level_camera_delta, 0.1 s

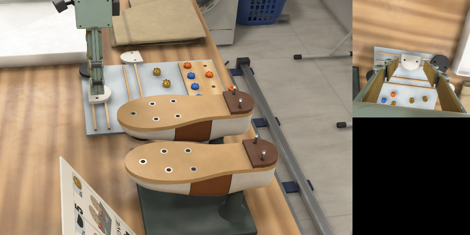R -162 803 1177, 0 100 0, -18 0 98, 84. Base. Camera 1737, 3 62 79, 100 -5 0

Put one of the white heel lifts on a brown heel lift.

R500513499500500500500 B500500500
